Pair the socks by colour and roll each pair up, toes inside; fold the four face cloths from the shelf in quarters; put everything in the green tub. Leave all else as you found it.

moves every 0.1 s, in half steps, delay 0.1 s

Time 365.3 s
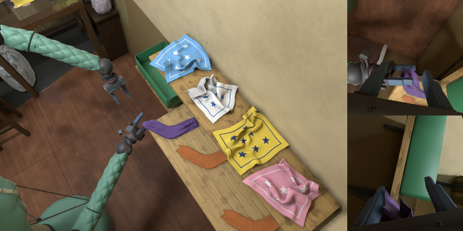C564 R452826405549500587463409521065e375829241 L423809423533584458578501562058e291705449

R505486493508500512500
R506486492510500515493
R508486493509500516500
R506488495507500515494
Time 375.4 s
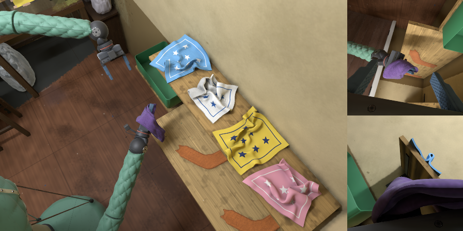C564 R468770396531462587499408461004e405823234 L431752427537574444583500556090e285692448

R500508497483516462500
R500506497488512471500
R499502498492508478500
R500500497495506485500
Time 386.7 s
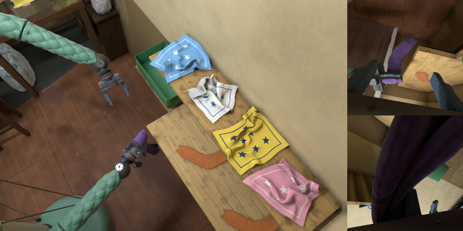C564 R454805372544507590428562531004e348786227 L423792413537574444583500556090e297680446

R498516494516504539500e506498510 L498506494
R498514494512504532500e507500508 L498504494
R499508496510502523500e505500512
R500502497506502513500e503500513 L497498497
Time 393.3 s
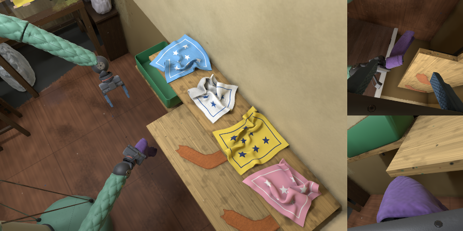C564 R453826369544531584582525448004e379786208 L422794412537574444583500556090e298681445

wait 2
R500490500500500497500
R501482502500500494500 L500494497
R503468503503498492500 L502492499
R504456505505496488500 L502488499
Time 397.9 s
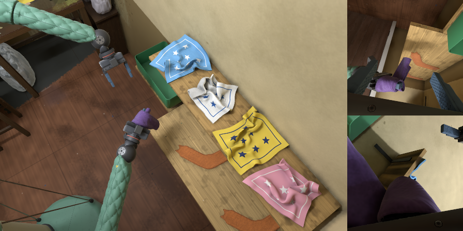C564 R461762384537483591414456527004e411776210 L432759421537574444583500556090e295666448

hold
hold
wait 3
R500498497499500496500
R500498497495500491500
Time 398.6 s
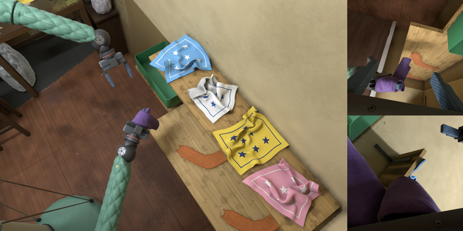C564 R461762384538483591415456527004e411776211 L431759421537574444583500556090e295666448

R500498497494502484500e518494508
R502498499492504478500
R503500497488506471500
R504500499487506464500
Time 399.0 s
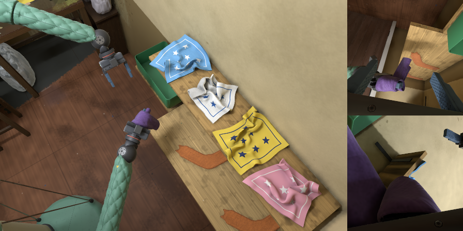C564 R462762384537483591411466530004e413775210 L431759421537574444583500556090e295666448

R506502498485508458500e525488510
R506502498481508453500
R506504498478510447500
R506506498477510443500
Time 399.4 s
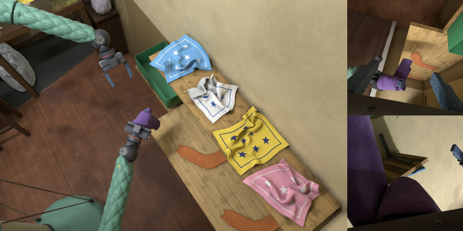C564 R463764384537483591407503538004e417774210 L431759421537574444583500556090e295666448

R507508499476510442500
R509510498475512437500
R509510498472512434500
R509510498471512433500
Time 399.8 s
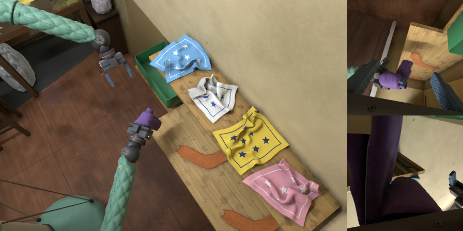C564 R465766385537483591419543540004e417773210 L431759421537574444583500556090e295666448

R507512499470512431500
R509516498470512428500e490504519
R509516498470512428500e487506519
R506516498470512431500e486506520
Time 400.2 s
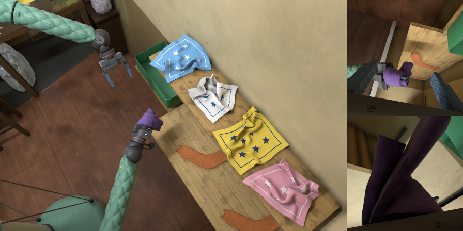C564 R467769385537485592456584532004e414775212 L431759421537574444583500556090e295666448

R509518498470512431500e481508521
R510518496468510432500e484506522
R510518496469510434500
R507518496472510440500
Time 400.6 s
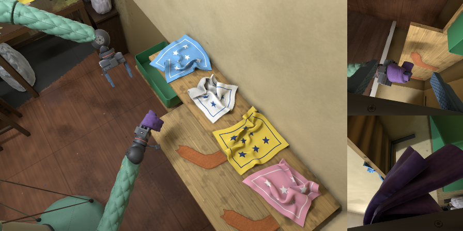C564 R469774385537487592505599512004e409777214 L431759421537574444583500556090e295666448

R505510496483506462500
R500502497493502485500
R500496497
hold
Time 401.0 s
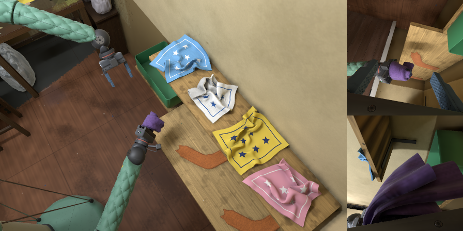C564 R470777385537489592533594498004e406778215 L431759421537574444583500556090e295666448

hold
hold
R503504497490504477500
R506512498479506455500
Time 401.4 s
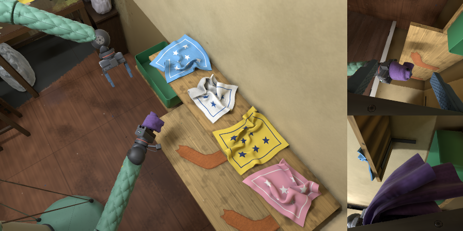C564 R470777385537489592533594498004e406778215 L431759421537574444583500556090e295666448

R507516496474508448500
R507516496475508450500
R505514496478506456500
R506512495480504462500
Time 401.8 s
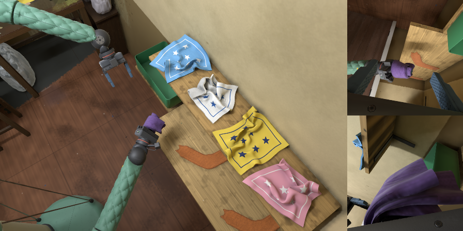C564 R472781385538491592565573480004e402779217 L431759421537574444583500556090e295666448

R506508495484504469500
R505506496488502476500
R500504497491502484500
R500500497495502488500
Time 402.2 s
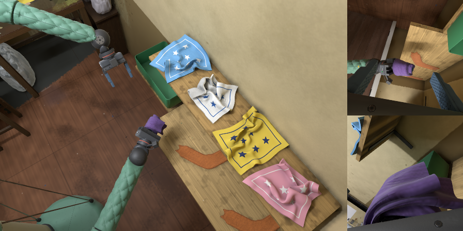C564 R473783384539493592577557471004e402780217 L431759421537574444583500556090e295666448

R499498498
hold
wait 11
R500496497499500498500
hold
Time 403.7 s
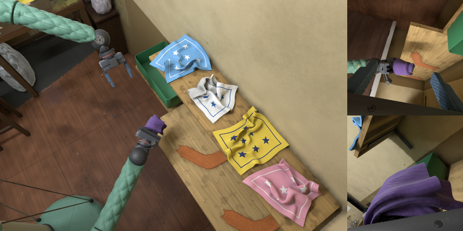C564 R473784385539493592580552470004e401780218 L431759421537574444583500556090e295666448

hold
L500496494501498502500
L505496490500494503500
L509496487500490503500e523498499
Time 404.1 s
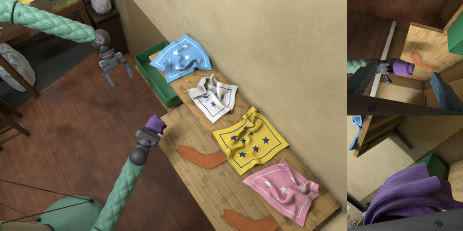C564 R473783385539494592580552469004e401780218 L431759421537574444583501556090e295665448

Re511496509 L513498484500484506500e524492500
L516498478501480507503
L517500474499478508500
L520496475499474508500
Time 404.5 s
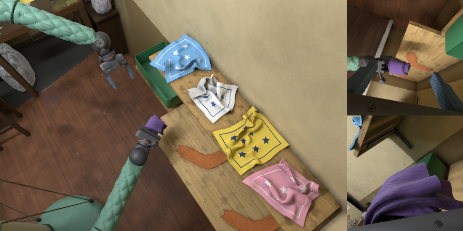C564 R473784384539494592580552469004e401780217 L434760418540576448576504564090e297663448

L521498472499468511500
L524500469499464514500e548468498
L527500467499462514500e560458496
L528500465500458516500e567456495
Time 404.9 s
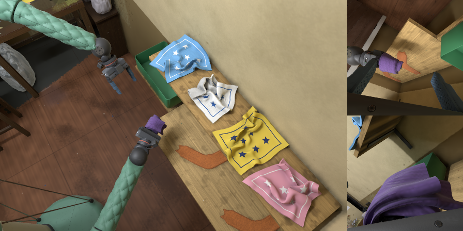C564 R473783385539494592580552469004e401780218 L439760413544578457560510580093e303657448

L528502462499454517500
R497498497 L530502464499454517500
L528500465499454517500
L524500466500454518500
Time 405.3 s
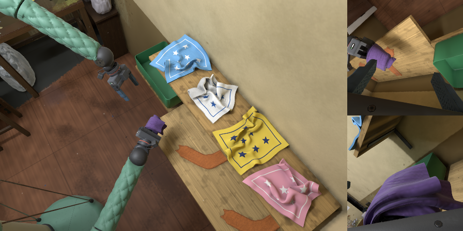C564 R473784384539494592580552469004e401780218 L446761406547584472526517595093e323639444

L521500466499454517503e593452467
L524500466497454518500e562504480
L521504466497452518500e531552497
L522506465499448520500e523576502
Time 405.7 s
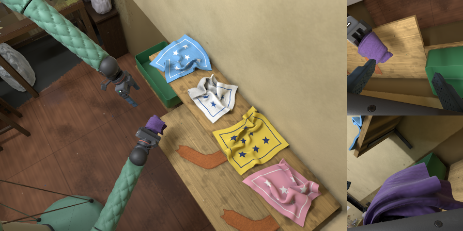C564 R473784384539494592580552469004e400780218 L451762399542590486492519598096e335635440

L525504462499446520500e531588497
L526504459499446520500e551570485
L526502459499448517500e564532476
L527502458499450517500
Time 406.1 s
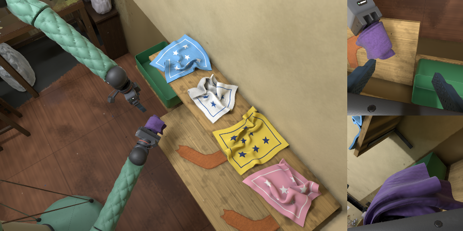C564 R473784385539494592580552469004e400781218 L457764392532595499453517586096e343647438

L525504462499456517500
R497496497504498505500 L523506462499458517500
R499496498506498510500 L519502467499462514503
R499496498509498519500 L518502469499466511500e559510467
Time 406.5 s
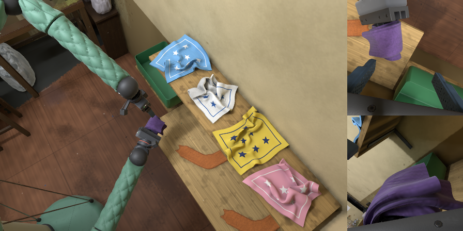C564 R473784384539493592579553470004e401780217 L461765385520598506428511569096e353648433

R497496500512498529500 L518504472499468511500
R497496497514498535500 L516504473501472510500
R497496497516498539500 L515506474499476508500
R497496497516498539500 L511504480500482506500
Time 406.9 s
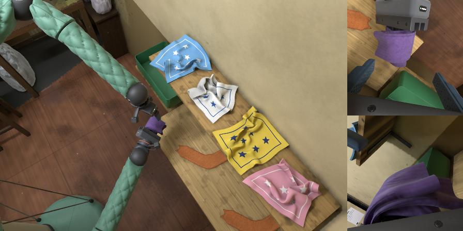C564 R473784384539494592565572477004e402780217 L466767379509599509412504548099e365649427

R499496498516498537500 L511504482500486506500
R499496498514498528500 L509504489501490504500
R499496498510498521500 L506506492500494503500
R499496498505498512500 L502510496
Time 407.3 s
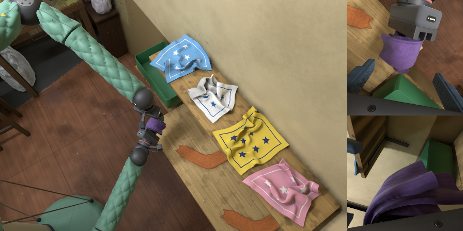C564 R473783384539494592548587486004e402780217 L468768377505599510408501540099e368651424

L502516499500498500500
L501524502e518526487
L503530500e519528486
Re509494511 L502520499e514524488
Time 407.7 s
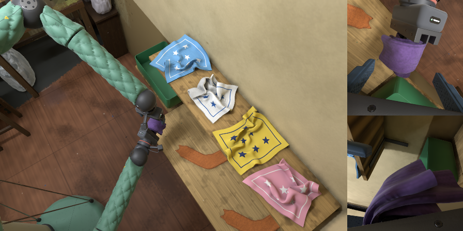C564 R473783384539494592544589488004e403780217 L469773377504599510408500538099e370654423

Le508516493
L499496498
hold
hold
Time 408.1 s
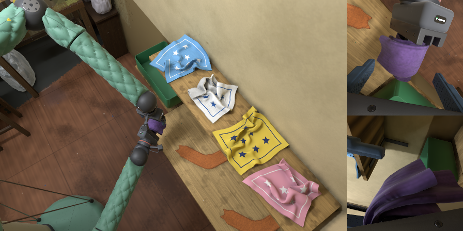C564 R473784384539494592544589488004e402780217 L469775377504599510408500538099e371655423

hold
hold
hold
hold
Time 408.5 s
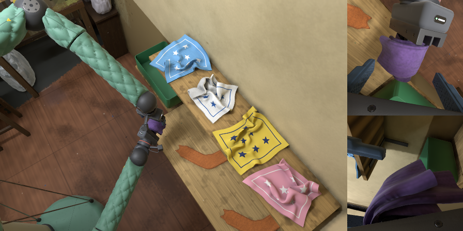C564 R473783384539494592544589488004e402780217 L469775377504599510408500538099e371655423

hold
L499504498
L499512498500500500497
L502522499
L502532499
L502538499
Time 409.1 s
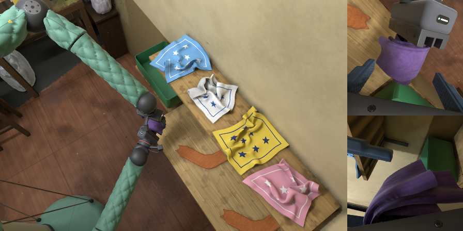C564 R473783384539494592544589488004e402780217 L469778377504599509408500538096e371657422

L500542500e520536483
Re517494507 L501540502
L503534500
L502526499
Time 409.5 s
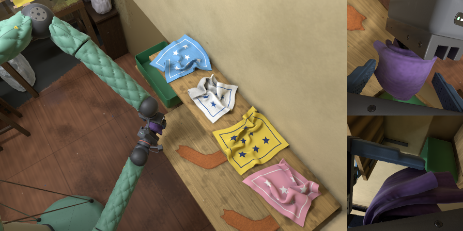C564 R473784384539494592544589488004e402780217 L470787377504599509408500538096e373662420

L499518498
L499506498
hold
hold
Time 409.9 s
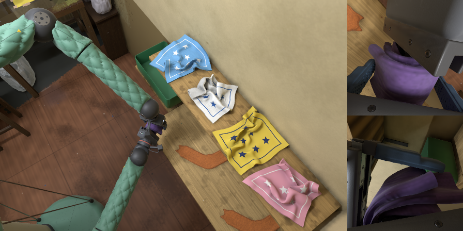C564 R473783384539494592544589488004e402780217 L470792378504599509408500538096e374665419

L497496497500500500493
hold
hold
hold
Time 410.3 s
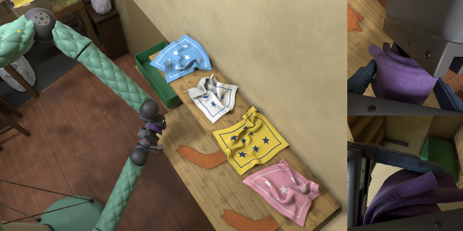C564 R473783384539494592544589488004e402780217 L470792378504599509408500538089e374666419

L499496498502500499494
hold
hold
hold
L500498497500500500493
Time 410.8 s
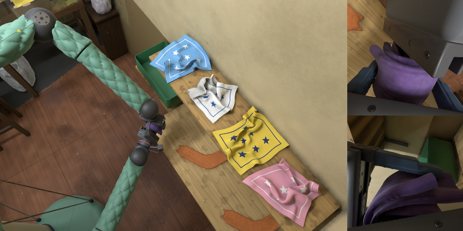C564 R473783384539494592544589488004e402780217 L470792378505599510408501538083e374665420

hold
hold
hold
L497496497500500500494
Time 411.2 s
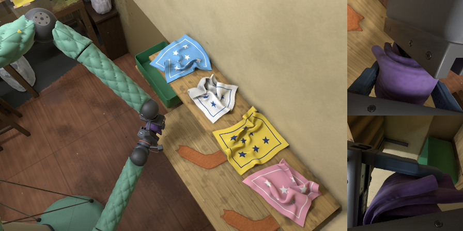C564 R473783384539494592544589488004e402780217 L470792378505599510408501538076e374666419

hold
L499496498
hold
L499496498500500500493
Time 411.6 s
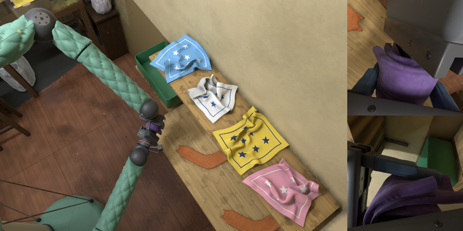C564 R473783384539494592544589488004e402780217 L470792378505599510408501538070e374665419

hold
hold
hold
L499498498500500500490
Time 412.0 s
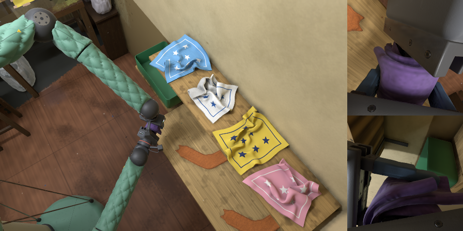C564 R473783384539494592544589488004e402780217 L470792378505599509408501538063e374665420

L499498498500500500490
L497496497501500502503
hold
L499496498500500500490
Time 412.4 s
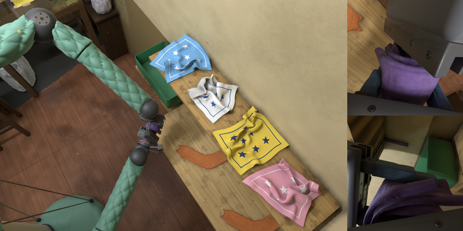C564 R473783384539494592544589488004e402780217 L470792378504599510408500538057e374666419

L499498498500500500490
L499498498500500500490
hold
hold
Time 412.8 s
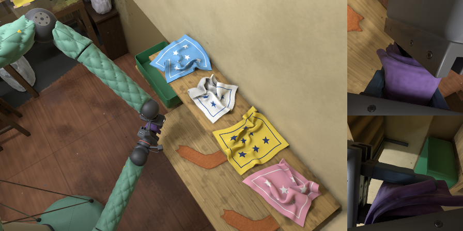C564 R473783384539494592543589488004e402780217 L470792378504599509408500538049e374666419

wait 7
R497498497501500502500
R497498497502500506510
R497496497505500512503
R499496498507500515504
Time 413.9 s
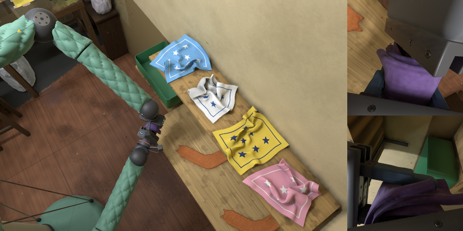C564 R473784384539494592541590489004e402780217 L470792378504599509408500538049e374666419

R499496498507498518500
R497496497509498519504
R499496496510498521500 L497496497502500499503
R500498497508498522500
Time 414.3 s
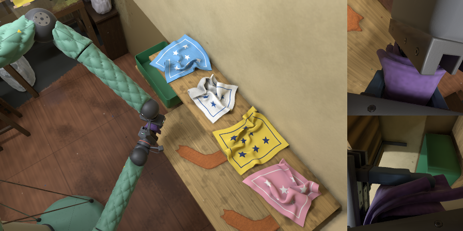C564 R473783384539494592530595494006e403779217 L470792378504599509408500538048e374666419

R499496498507498520500
R497498497507498520500
R496496495509500519500 L499496498500500500497
R496496495510500521500
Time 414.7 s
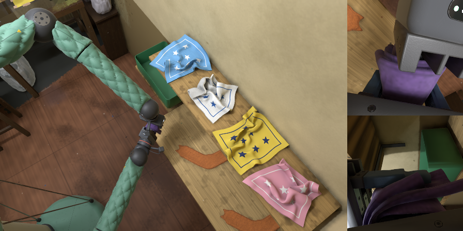C564 R473784384539494592515599500006e403779216 L470792378505599510408500538051e374665419

R496496495509498516500 L499498498500500500490
R498496494505498512500
R496498493 L499498498500500500509
R495498491
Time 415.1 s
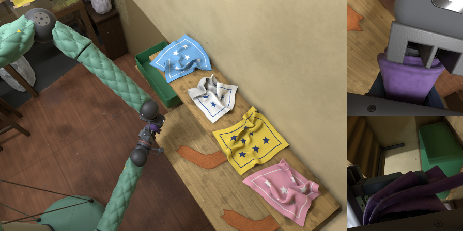C564 R473784384539494592502600506006e404779216 L470792377504599510408500538041e374666419

R492496488
R491498487
R493498485
R495496485
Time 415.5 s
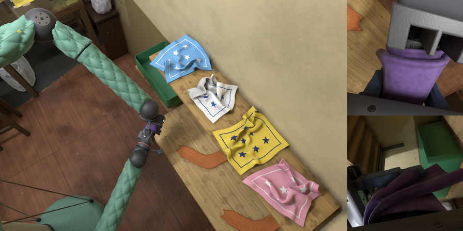C564 R472784381539494592502600505006e403780213 L470792378504599510408500538050e374666420

R494496487
R492496488
R494498490
R496496493
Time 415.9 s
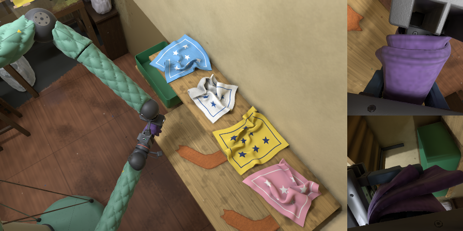C564 R471784379539494592502600505006e402780211 L470792378504599510408500538050e374666419

R496496495
hold
hold
hold
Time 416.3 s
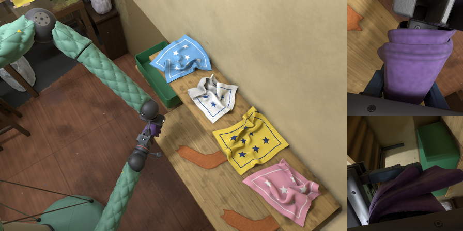C564 R471784379539494592502600505006e401780211 L470792378504599510408500538050e374666419

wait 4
L497496497500500500505
hold
L499496498
hold
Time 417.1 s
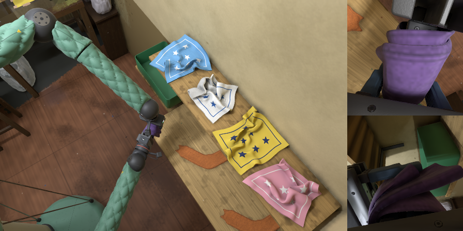C564 R471784379539494592502600505006e401780211 L470792378504599510408500538055e374666420

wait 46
L499496498500500500505
hold
hold
hold
hold
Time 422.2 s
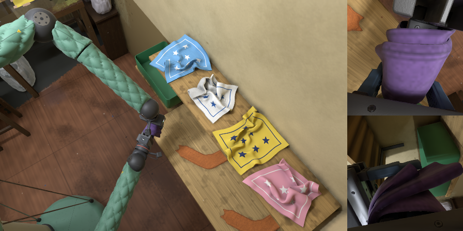C564 R471784379539494592502600505006e401780211 L470792378504599509408500538060e374666420

R498496501
R500496503
R501494507
R502494509
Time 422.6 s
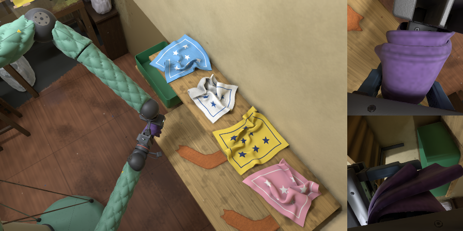C564 R471784379539494592502600505006e401780211 L470792378504599509408500538060e374666420

R503496513
R503496513
R503494513
R503494513
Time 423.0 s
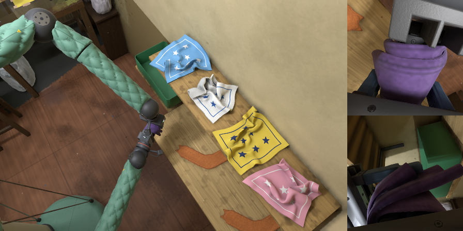C564 R472784382539494592502600505006e403780214 L470792378504599509408500538060e374666420

R502496509
R500496506
hold
hold
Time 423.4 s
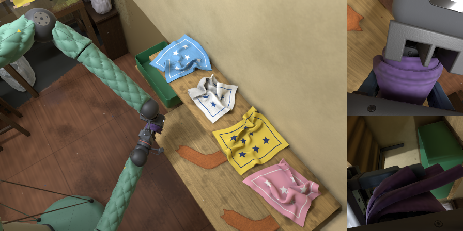C564 R473784384539494592502600505006e404779216 L470792378504599509408500538060e374666420

R497496497500500500503 L497498497500500500497
hold
R499496498
hold
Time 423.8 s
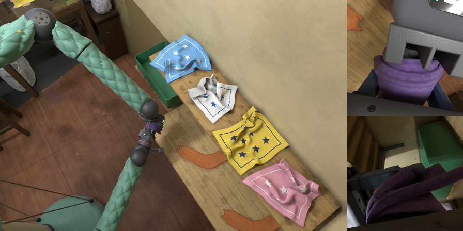C564 R473784384539494592502600505006e404779216 L470792378504599509408500538057e374666420

hold
R497496497500500500505 L500496497500500500497
hold
hold
